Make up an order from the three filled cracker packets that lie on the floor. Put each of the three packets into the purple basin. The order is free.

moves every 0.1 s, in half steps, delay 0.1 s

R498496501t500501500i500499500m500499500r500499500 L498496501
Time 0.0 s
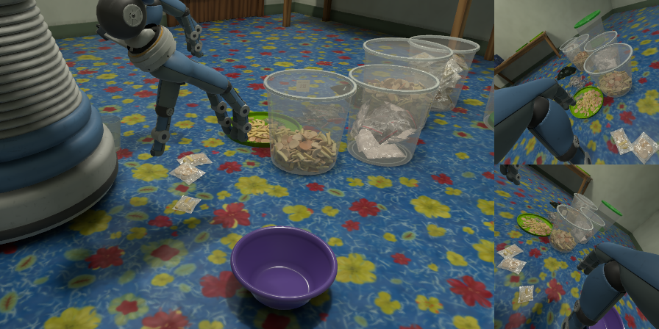C530 R470606458500600500582500557153t526483696i537667699m507668700r478668694e476447476 L441588564500600500418500443154t526517696i537333698m507332700r478331694e388439614

R497504512t500509502i500491501m500491500r500491500 L492488511
R493518532500498500500t500511502i500488501m500488500r500488500 L480472527
R487538557500496500500t500516501i500486501m500488500r500488500 L468456546
R481552577499494498500t500512500i500488500m500488500r500488500 L458444557
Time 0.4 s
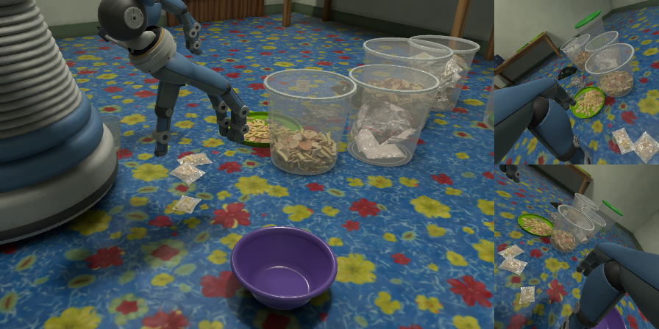C530 R470608461500600500582500558138t527492698i537656700m507658700r478658694e475448476 L439586567500600500418500443154t526517696i537333699m507332700r478331694e388438616

R474562594499494498500t500509500i500489500m500488500r500488500 L456442562
R471570607499492498500t500511500i500489500m500488500r500488500 L457446560
R469574614499490498500t500511500i500489500m500488500r500488500 L462454551e477456550
R469576618499488498500t500510500i500489500m500488500r500488500 L470462540e478466543
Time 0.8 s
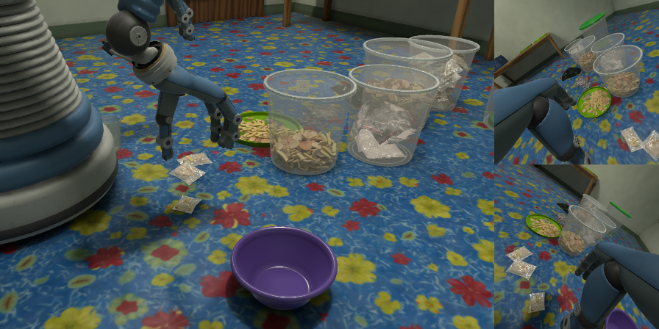C530 R466619476499600500579500561109t527507698i537641700m507643700r478643694e470454484 L432577576501600500418501443154t526517696i537333698m507332700r478331694e385429625

R470576620501488497500t500509500i500489500m500488500r500488500 L477472526e485476529
R469576618501488497500t500509500i500495500m500495500r500495500
R469576618502488499500t500508500i500495500m500495500r500495500 L494492505
R471576617502488499500t500499500i500498500m500499500
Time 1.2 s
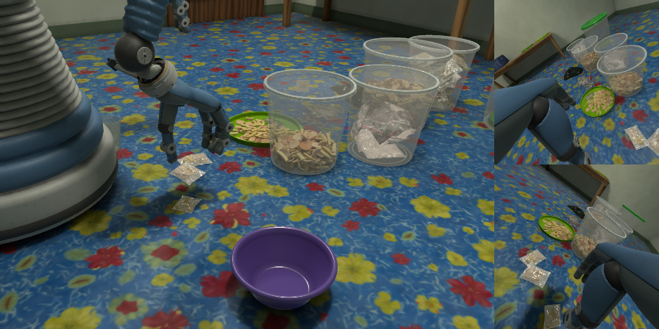C530 R462632495500600499575501566085t527519698i537630700m507631700r478631694e461463493 L429573580500600500418500443154t526517696i537333698m507332700r478331694e382424631

R471578617501488497500t500501500i500495500m500496500
R471578613501488497500t500499500i500499500m500499500
R471574608501490497500t500504500i500498500m500499500
R476568595t500502500i500501500m500499500
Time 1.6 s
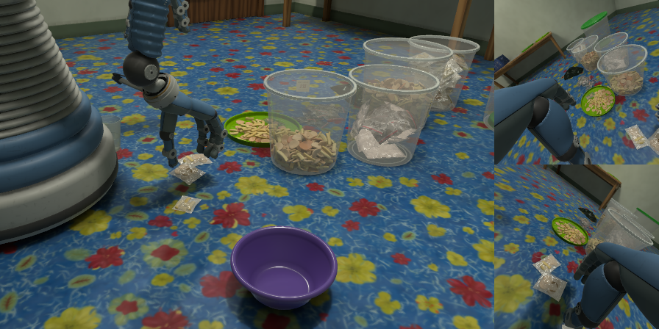C530 R458645512499600499571501571081t527520698i537626700m507628700r478629694e451473499 L429573581500600500418500443154t526517696i537333698m507332700r478331694e382424631

R480556580501496497500t500503500i500499500
R483546563t500501500i500501500
R489530543503498496500
hold
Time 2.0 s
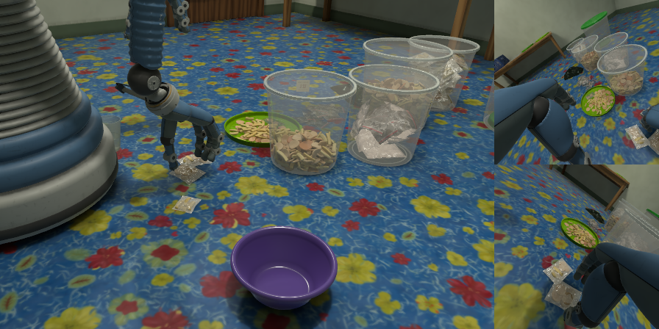C530 R454656527499600499569502573078t527523698i537626700m507627700r478628694e441482501 L429573581500600500418500443154t526517696i537333698m507332700r478331694e382424631

hold
hold
R499498498
hold
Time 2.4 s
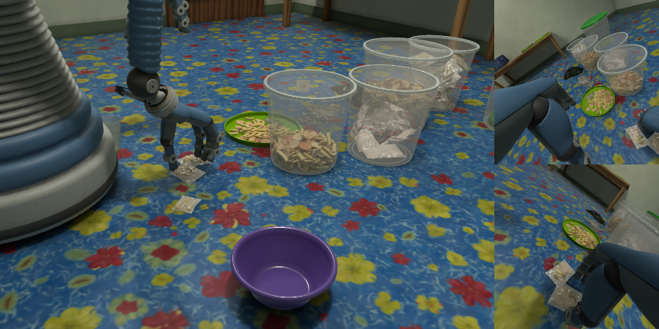C530 R453658529500600500568500573078t527523698i537627700m507627700r478628694e438484501 L429573581500600500418500443154t526517696i537333698m507332700r478331694e382424631

hold
hold
R502496499 L498496501
R502494499 L498494501
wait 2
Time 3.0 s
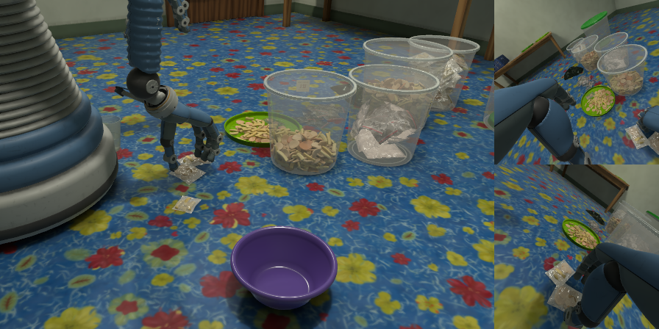C530 R454658529500600500568500573078t527523698i537627700m507627700r478628694e438484501 L429573581500600500418500443154t526517696i537333698m507332700r478331694e382424631

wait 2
R499500498
R499504498
R499508498
R500510500
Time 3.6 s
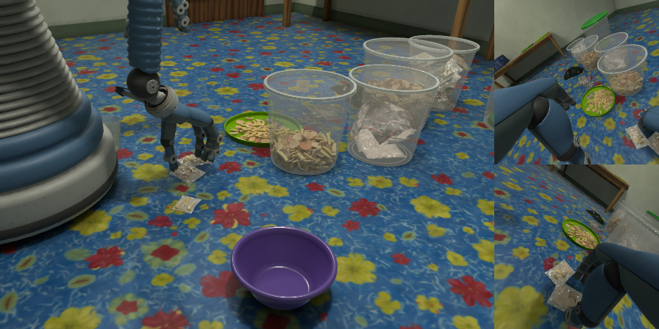C530 R454658529500600500568500573078t527523698i537627700m507627700r478628694e438485501 L429572581500600500418500443154t526517696i537333698m507332700r478331694e382424631

R500510500499500498500
R500512500
R497512499
R498512501
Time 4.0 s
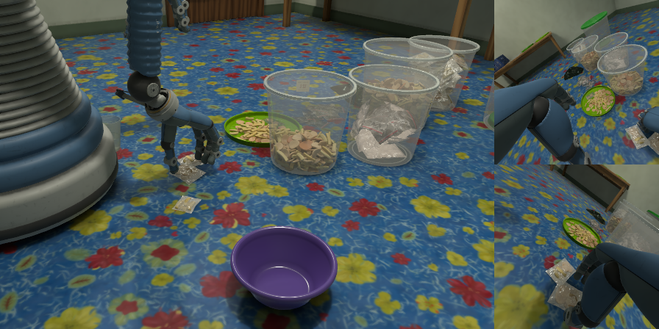C530 R454660529500600500568500573078t527523698i537627700m507627700r478628694e437487499 L429572581500600500418500443154t526517696i537333698m507332700r478331694e382424631

R500510500
R500510500
R499512498
R499512498500500500500
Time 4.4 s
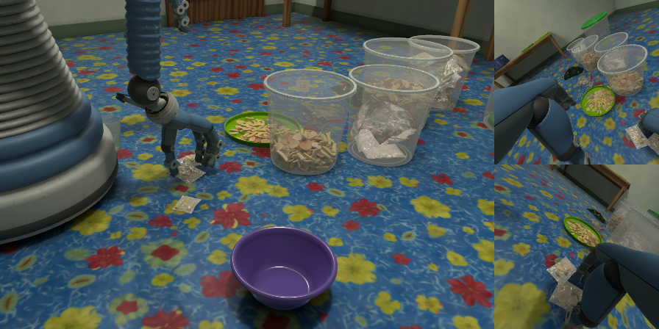C530 R454663529500600500568500573078t527523698i537627700m507627700r478628694e435489498 L429572581500600500418500443154t526517696i537333698m507332700r478331694e382424631

R500512500
R500510500
R500510500
R499512498
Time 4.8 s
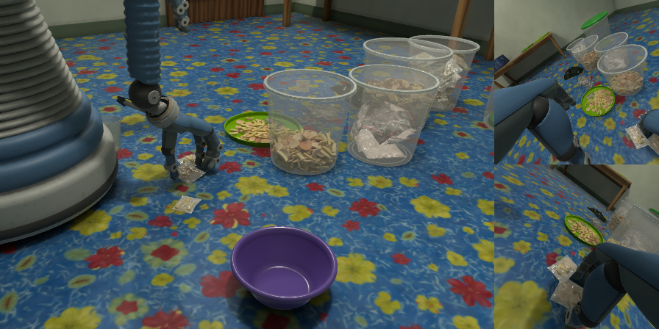C530 R454665529500600500568500573078t527523698i537627700m507627700r478628694e433492496 L429572581500600500418500443154t526517696i537333698m507332700r478331694e382424631

R500510500
R500512500
R500496500500500500500
Ri500502500
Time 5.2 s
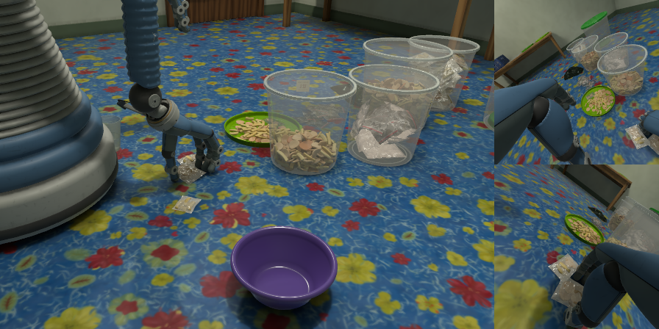C530 R454667529500600500568500573078t527523698i537626700m507627700r478628694e431494495 L429572581500600500418500443154t526517696i537333698m507332700r478331694e382424631

hold
Ri500502500
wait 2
R498496501i501500500m500499500r500499500
Rt500505500i500495500m500495500r500495500
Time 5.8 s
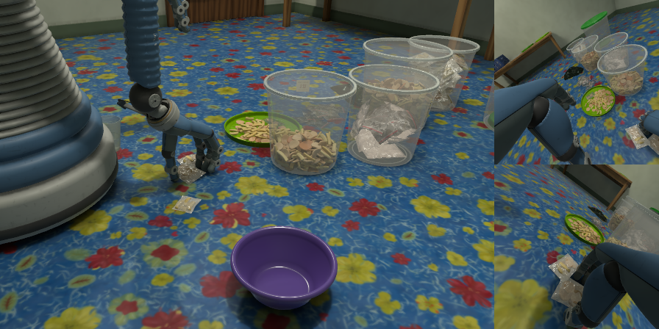C530 R454667529500600500568501573079t527522698i537628700m507627700r478628694e431494495 L429572581500600500418500443154t526517696i537333698m507332700r478331694e382424631

R498494501
Rt500505500i500495500m500495500r500495500
R500494500t500504500i500495500m500495500r500495500
Rt500504500i500495500m500495500r500495500
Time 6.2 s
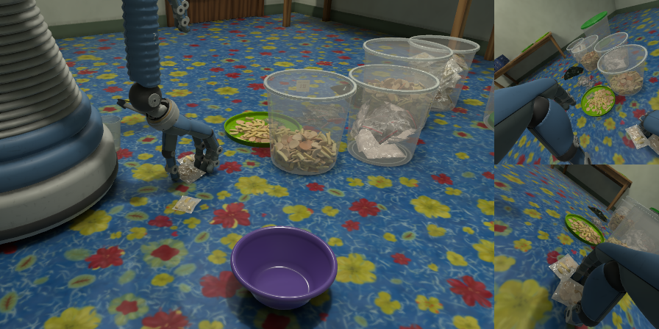C530 R454667529500600500568501573069t527527698i537623700m507622700r478624694e431493495 L429572581500600500418500443154t526517696i537333698m507332700r478331694e382424631

Rt500504500i500495500m500495500r500495500
Rt500505500i500495500m500495500r500495500
Rt499505500i500495500m500495500r500495500
Rt499505500i500495500m500495500r500495500
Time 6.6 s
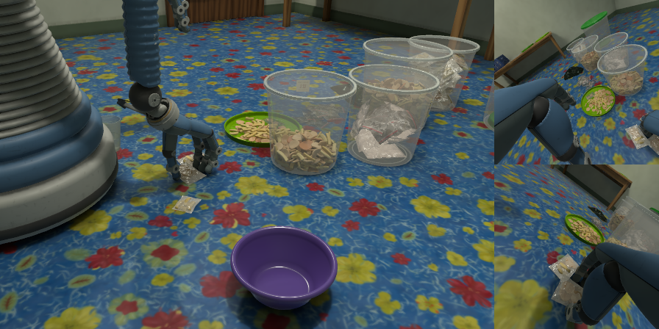C530 R454667529500600499568501573059t527532698i537617700m507616700r478617694e431493495 L429572581500600500418500443154t526517696i537333698m507332700r478331694e382424631

Rt500505500i500495500m500495500r500495500
Rt500506500i500495500m500495500r500495500
Rt500506500i500495500m500495500r500495500
Rt500507499i500494500m500495500r500495500
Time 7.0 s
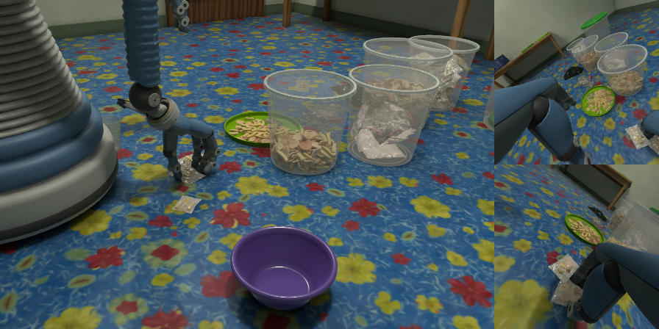C530 R454667529500600499568501573047t526537699i537611700m507610700r478611694e431493495 L429572581500600500418500443154t526517696i537333698m507332700r478331694e382424631

Rt500507499i500494500m500495500r500495500
Rt500506500i500494500m500495500r500495500
Rt500505500i500494500m500494500r500495500
Rt500505500i500493500m500494500r500495500
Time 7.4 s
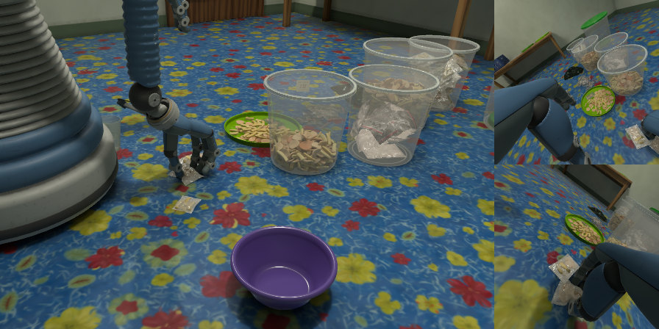C530 R454667529500600499568501573036t527543698i537605700m507605700r478605694e431493495 L429572581500600500418500443154t526517696i537333698m507332700r478331694e382424631

Rt500506499i500493499m500494499r500495500
Rt500507499i500493499m500494499r500495500
Ri500493500m500494500r500495500
Rt500506500r500495500
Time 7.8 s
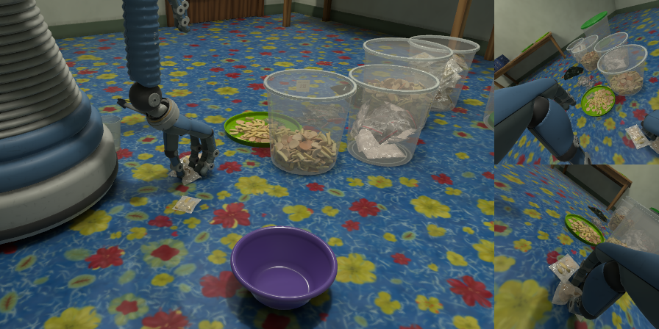C530 R454667529500600499568501573024t527547698i537597700m507597700r478598694e431493495 L429572581500600500418500443154t526517696i537333698m507332700r478331694e382424631

Rt500506500i500494500m500495500r500495500
Rt500507499i500492499m500494499r500495500
Rt500503499i500492499m500494499r500495500
Ri500492499m500494499r500495500
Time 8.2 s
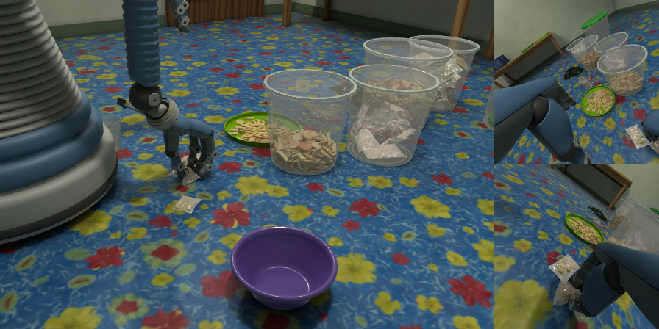C530 R454667529500600499568501573015t527551699i537592701m507592700r478592694e431493495 L429572581500600500418500443154t526517696i537333698m507332700r478331694e382424631

Ri500493499m500495499r500495500
Ri500493500m500495500r500495500
Ri500494499m500495500r500495500
Rm500495500r500495500
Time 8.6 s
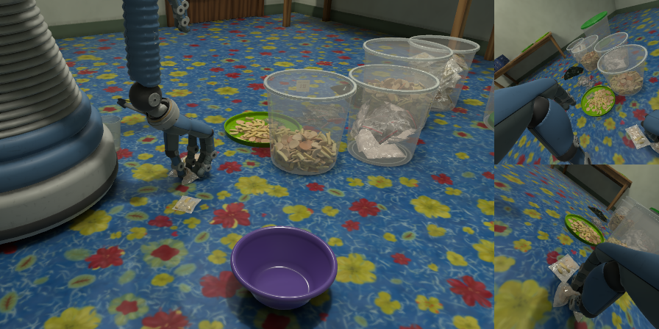C530 R454667529500600499568501573010t526550698i537585701m507586700r478585694e431493495 L429572581500600500418500443154t526517696i537333698m507332700r478331694e382424631

Rt500505499m500499499
R499494498t500509499i499495499m500499499
R499488498t501512498i499493498m500499499
R500478500t501512497
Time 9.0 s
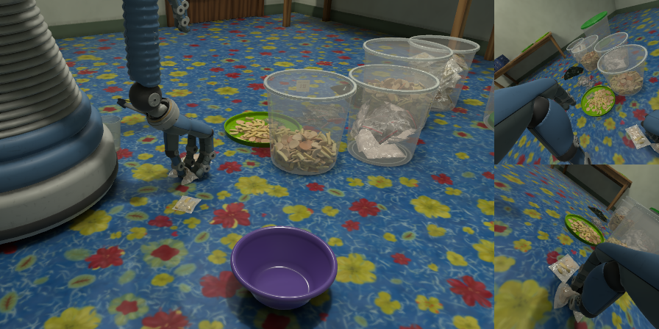C530 R454667529500600499568501573006t526551698i537583700m507584700r478581694e431493495 L429572581500600500418500443154t526517696i537333698m507332700r478331694e382424631

R502466499t501512497m500496499
R501454497
R503446492
R506442490
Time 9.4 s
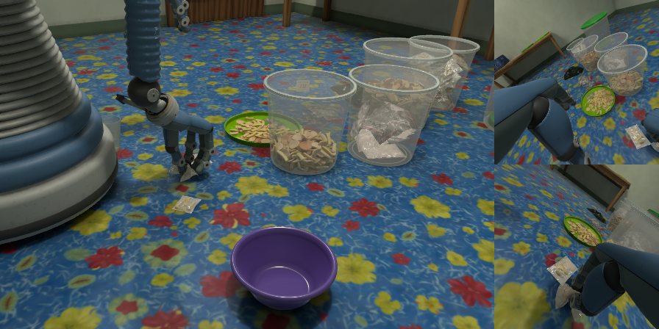C530 R454663529500600500568500573002t526554698i537582700m507583700r478581694e435489498 L429572581500600500418500443154t526517696i537333698m507332700r478331694e382424631

R507444488
R507454488
R505470491
hold
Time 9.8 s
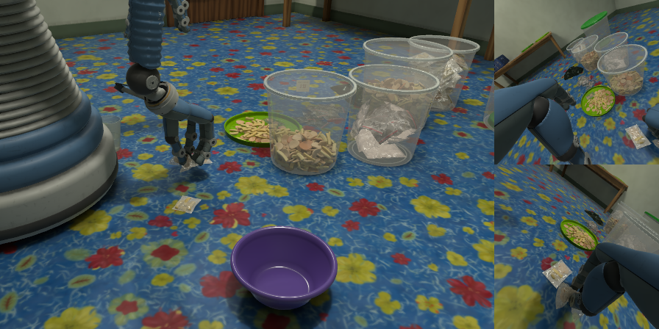C530 R455654527501600500568500573002t526554698i537582700m507582700r478581694e441481502 L429572581500600500418500443154t526517696i537333698m507332700r478331694e382424631

hold
hold
R510484480500504500500
R521472459499508498500
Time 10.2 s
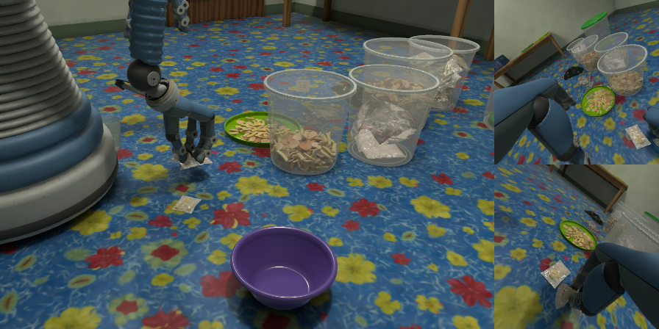C530 R455652526500600500568500573002t526554698i537582700m507582700r478581694e443479502 L429572581500600500418500443154t526517696i537333698m507332700r478331694e382424631

R537460432500516500500
R546454414500522500500
R558450398500530500500
R562450387500534500500
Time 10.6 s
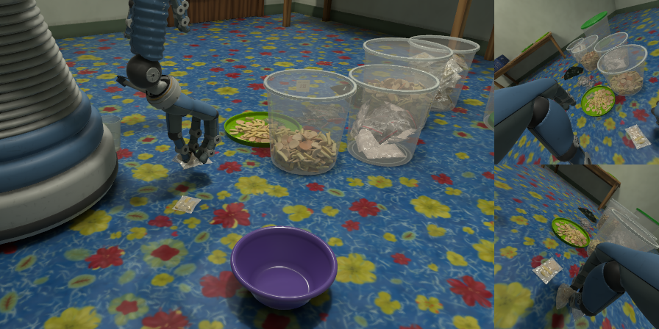C530 R460647518501600500573500568001t526554698i537582700m507582699r478581694e448475500 L429572581500600500418500443154t526517696i537333698m507332700r478331694e382424631

R567452380500540500500
R567456375499544503500
R569460375498548501500
R568464373498550501500
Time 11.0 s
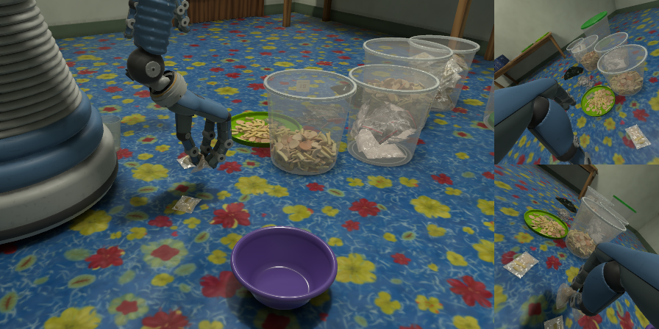C530 R470640499501600500586500551001t526554698i537582700m507582699r478581694e458469492 L429572581500600500418500443154t526517696i537333698m507332700r478331694e382424631

R568470373500550500500
R569474375500550500500
R567480375500550500500
R568482377497550499500
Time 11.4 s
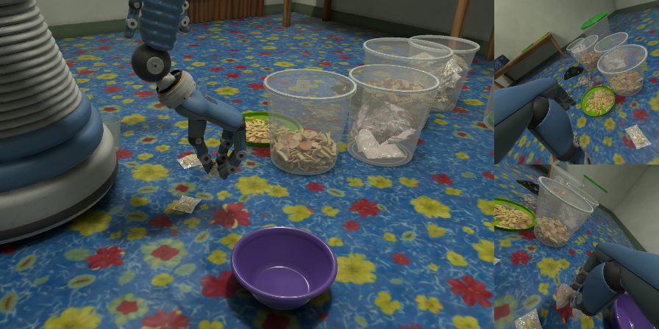C530 R480636481500600500596500528001t526554698i537582700m507582699r478581694e466464480 L429572581500600500418500443154t526517696i537333698m507332700r478331694e382424631

R569488375497550499500
R570492372497548499500
R569500370499548498500
R570506372499546498500
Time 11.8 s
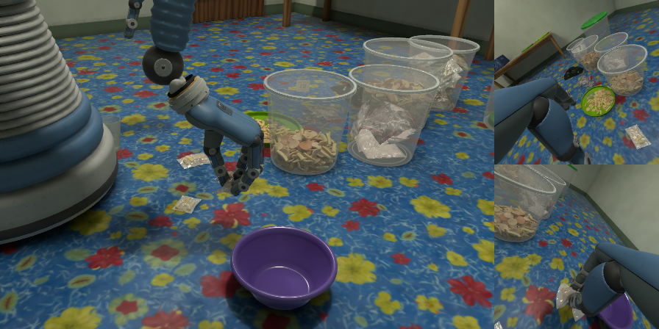C530 R493634458499600500600501497001t526555698i537582700m507582699r478581694e470462468 L429572581500600500418500443154t526517696i537333698m507332700r478331694e382424632

R570516372499542498500
R569526375499538498500
R566542376497534499500
R564554386498528496500
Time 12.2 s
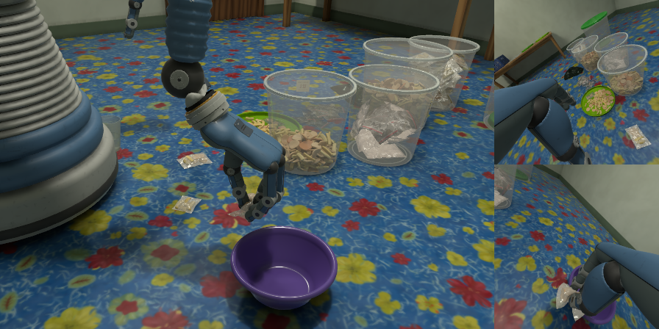C530 R504637437499600501596501472001t526555698i537582700m507582699r478581694e471464456 L429572581500600500418500443154t526517696i537333698m507332700r478331694e382424632

R553568402498518496500
R544576420
R529576444
R518570463
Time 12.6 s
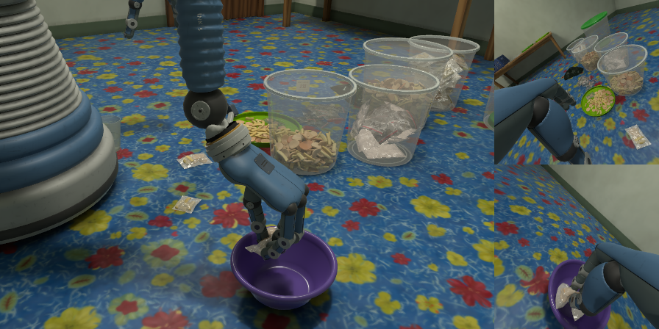C530 R514648420498600501592503460001t526555698i537582700m507582700r478581694e463477447 L429572581500600500418500443154t526517696i537333698m507332700r478331694e382424632

R509560481i500494498m500499499r500501500
R501550493497500493500t501500499i500506500m500509500r499512501
R496538502497500495500t501487500i500523501m500519501r499525502
R493522508t501480500i500528500m500525500r500530501
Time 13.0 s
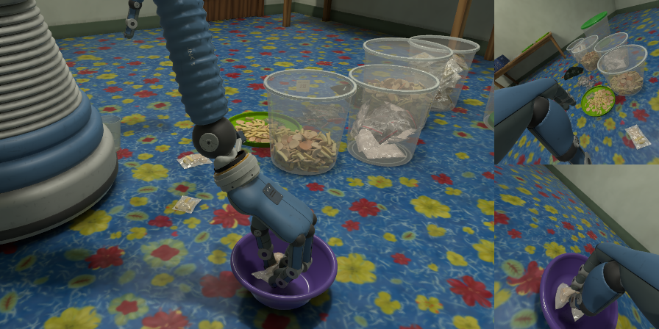C530 R517659414497600501591503460002t526555698i537582701m507582699r478581694e447493441 L429572581500600500418500443154t526517696i537333698m507332700r478331694e382424632

Rt500481500m500517499r501519499
Rt500490500i500514499m500516500r501511498
Rr500506499
Ri500504499
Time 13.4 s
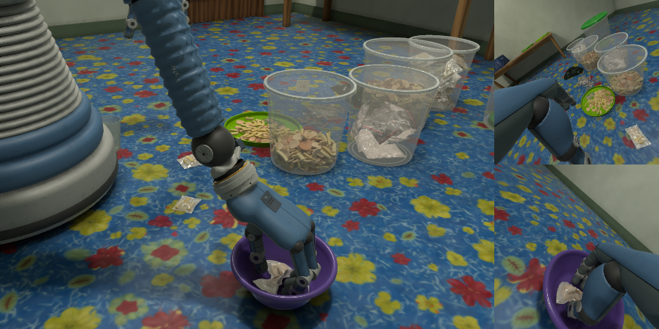C530 R517663415499600500591501459047t526536698i537610701m507607699r478611694e437501439 L429572581500600500418500443154t526517696i537333698m507332700r478331694e382424632

hold
hold
hold
hold
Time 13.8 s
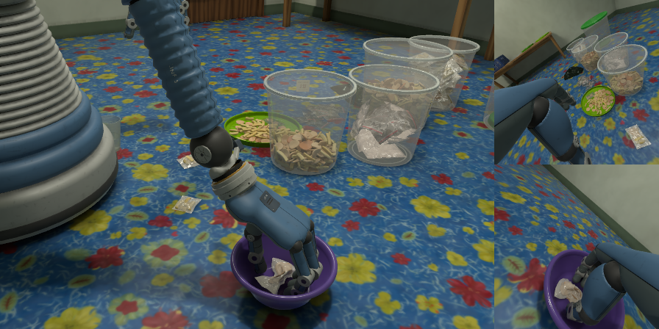C530 R517664415500600500591500459055t526534698i537615700m507615700r478616694e436501439 L429572581500600500418500443154t526517696i537333698m507332700r478331694e382424632

hold
hold
hold
hold
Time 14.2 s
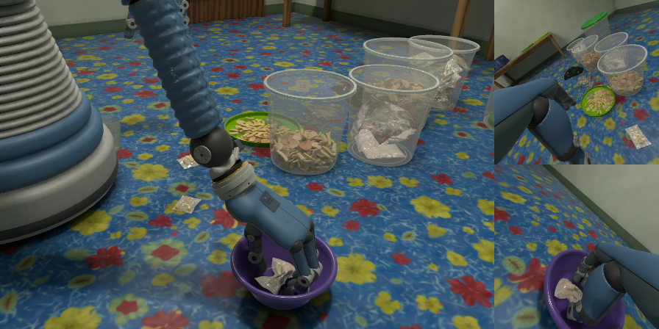C530 R517664415500600500591500460055t526534698i537615700m507616700r478616694e436501439 L429572581500600500418500443154t526517696i537333698m507332700r478331694e382424632

hold
hold
hold
hold
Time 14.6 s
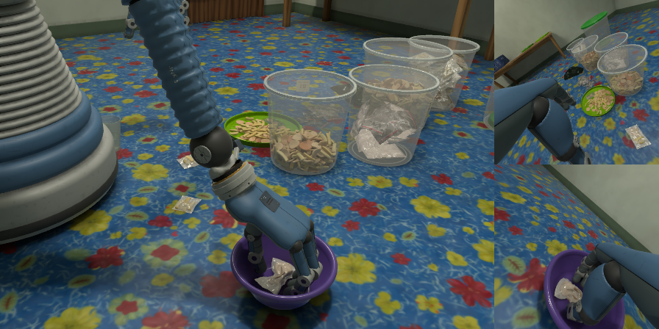C530 R517664415500600500591500460055t526534698i537615700m507616700r478616694e436501439 L429572581500600500418500443154t526517696i537333698m507332700r478331694e382424632

hold
R498480501
R497466499
R498454501
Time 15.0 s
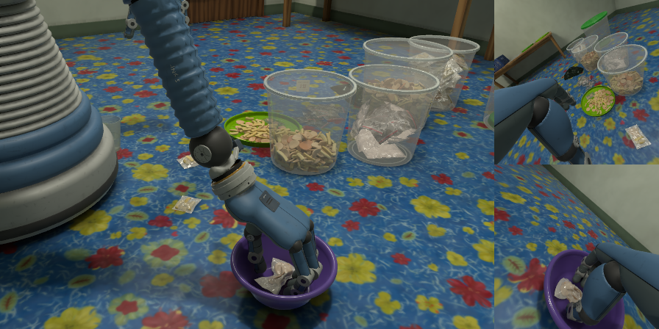C530 R517663415500600500591500459055t526534698i537615700m507616700r478616694e437501439 L429572581500600500418500443154t526517696i537333698m507332700r478331694e382424632

R495446503
R494434510
R491422518
R487406528t500493500i500507500m500507500r500507500e593394538
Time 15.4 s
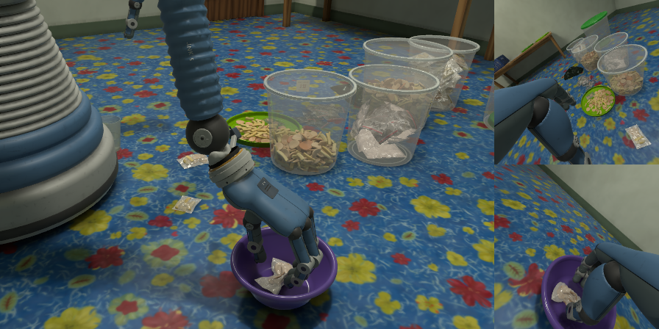C530 R516656415501600500592499460055t526534698i537615700m507616700r478616694e452489445 L429572581500600500418500443154t526517696i537333698m507332700r478331694e382424632

R476394549500496504500t500485500i500515500m500516500r500516500
R467392571500492504500t500477500i500522500m500519500r500518500
R457402593500486504500t500481500i500519500m500518500r500519500
R450420610500482504500t500488500
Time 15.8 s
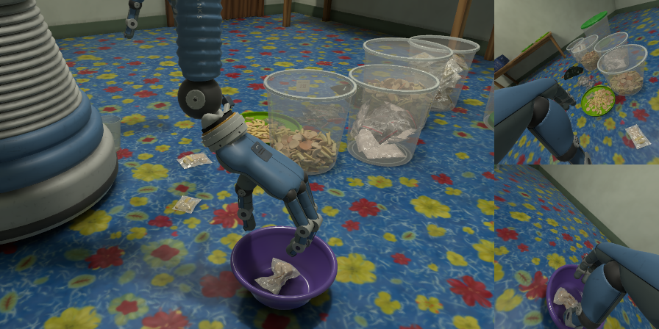C530 R513639424502600499592498462091t526516698i537634700m507633700r478633694e467470452 L429572581500600500418500443154t526517696i537333698m507332700r478331694e382424632

R444442621502478504500
R441460629502476504500
R439474633502474504500
R438486637502472504500
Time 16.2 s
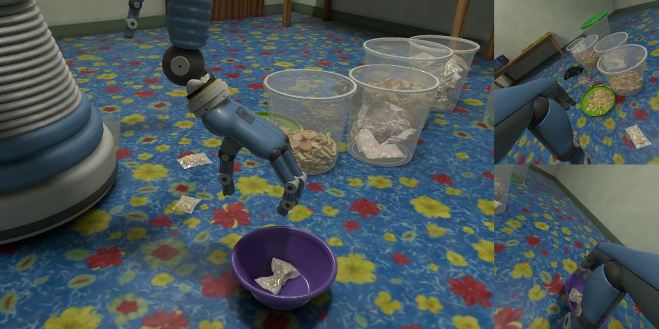C530 R504629443502600499596498473107t526508698i537641700m507641700r478642694e473458463 L429572581500600500418500443154t526517696i537333698m507332700r478331694e382424632

R438496637502470504500
R436506636501470502500
R438512635501468502500
R436518636501468502500
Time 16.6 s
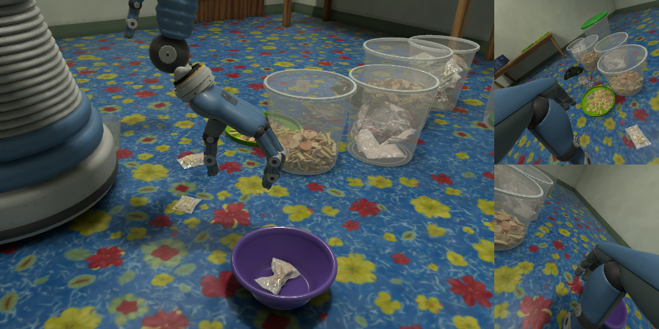C530 R494629465501600499599499490107t526508698i537641700m507641700r478642694e471457476 L429572581500600500418500443154t526517696i537333698m507332700r478331694e382423631

R438522635501468502500
R437526634503468501500
R439528633502468499500
R440532630502468499500
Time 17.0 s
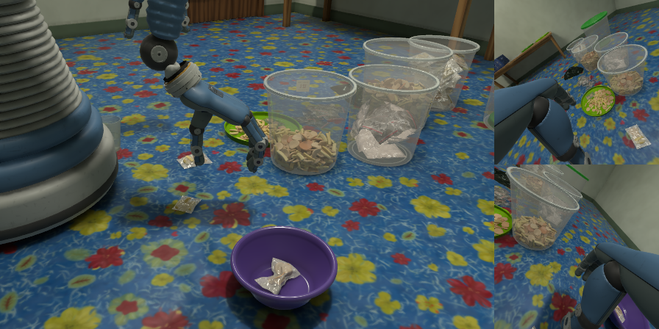C530 R484633487500600499600500508107t526508698i537641700m507641700r478642694e464461489 L429572581500600500418500443154t526517696i537333698m507332700r478331694e382423631

R440534630502468499500
R440538630502468499500
R441538629502470499500
R441540629502472499500
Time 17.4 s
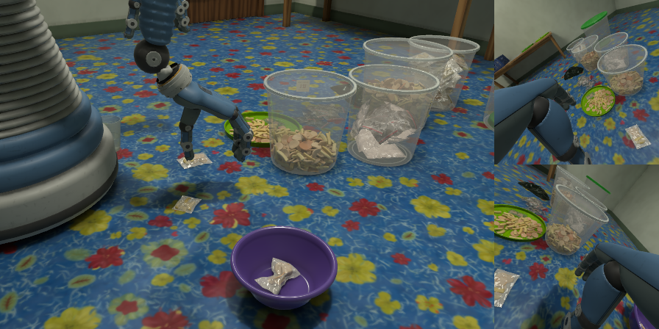C530 R476639506500600500597500524107t526508698i537641700m507641700r478642694e455467499 L429572581500600500418500443154t526517696i537333698m507332700r478331694e382423631

R441542627502474499500
R440544626502476499500
R441546625502478499500
R445546619502480499500
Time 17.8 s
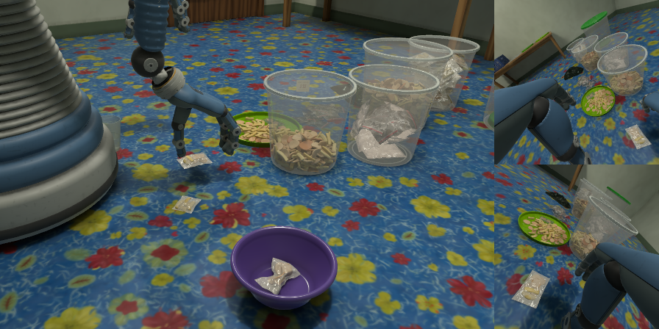C530 R465648529500600500592500540107t526508698i537641700m507641700r478642694e444473507 L429572581500600500418500443154t526517696i537333698m507332700r478331694e382423631

R450542610502484499500
R456536594503488496500
R465528576
R474520552
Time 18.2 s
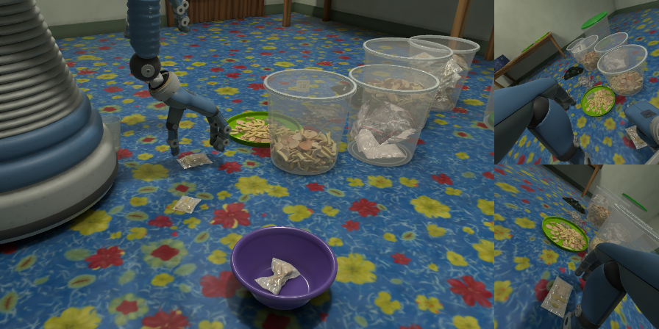C530 R457655547500600499588501548107t526508698i537641700m507641700r478642694e432481511 L429572581500600500418500443154t526517696i537333698m507332700r478331694e382423631

R486510531
hold
hold
hold
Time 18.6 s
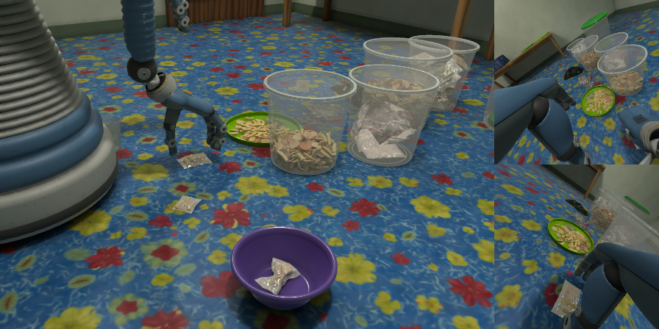C530 R455658552501600500587499549107t526508698i537641700m507641700r478642694e426486511 L429572581500600500418500443154t526517696i537333698m507332700r478331694e382423631

hold
R502512499501500502500
R504526498
R504538498
